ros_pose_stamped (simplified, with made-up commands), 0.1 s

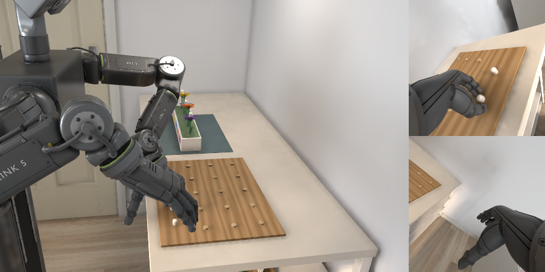R 360 -441 286, 0 0 -100, 100 0 0, 81, tips 13 -10 103, 18 89 104, 3 90 105, -11 90 102, -24 88 86. L 382 -34 21, -1 0 -100, -92 39 1, 22, tips 13 -22 104, 20 -57 105, 5 -57 105, -8 -34 55, -18 -33 50. Base. Camera 376 -924 661, 9 90 -42, 100 -8 4
right_pose: {position: {x: 0.3600, y: -0.4408, z: 0.2858}, orientation: {x: -0.707, y: -0.707, z: 0.000, w: 0.001}}
right_gripper: {position: 0.0806}
right_thumb: {thumb_x: 0.0125, thumb_y: -0.0103, thumb_z: 0.1033}
right_index: {index_x: 0.0178, index_y: 0.0890, index_z: 0.1043}
right_middle: {middle_x: 0.0033, middle_y: 0.0896, middle_z: 0.1053}
right_ring: {ring_x: -0.0106, ring_y: 0.0899, ring_z: 0.1022}
right_little: {little_x: -0.0237, little_y: 0.0878, little_z: 0.0858}
left_pose: {position: {x: 0.3819, y: -0.0342, z: 0.0205}, orientation: {x: 0.551, y: -0.834, z: -0.002, w: 0.002}}
left_gripper: {position: 0.0225}
left_thumb: {thumb_x: 0.0125, thumb_y: -0.0218, thumb_z: 0.1042}
left_index: {index_x: 0.0199, index_y: -0.0568, index_z: 0.1053}
left_middle: {middle_x: 0.0051, middle_y: -0.0569, middle_z: 0.1047}
left_ring: {ring_x: -0.0082, ring_y: -0.0340, ring_z: 0.0552}
left_little: {little_x: -0.0180, little_y: -0.0326, little_z: 0.0501}
base: {forward: 0.0000, left: 0.0000, turn_left: 0.000}

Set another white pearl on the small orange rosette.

right_pose: {position: {x: 0.3600, y: -0.4407, z: 0.2858}, orientation: {x: -0.707, y: -0.707, z: 0.000, w: 0.001}}
left_pose: {position: {x: 0.3820, y: -0.0342, z: 0.0206}, orientation: {x: 0.551, y: -0.834, z: -0.002, w: 0.002}}
left_gripper: {position: 0.0153}
left_thumb: {thumb_x: 0.0125, thumb_y: -0.0258, thumb_z: 0.1042}
left_index: {index_x: 0.0199, index_y: -0.0518, index_z: 0.1053}
left_middle: {middle_x: 0.0051, middle_y: -0.0529, middle_z: 0.1047}
left_little: {little_x: -0.0181, little_y: -0.0327, little_z: 0.0501}
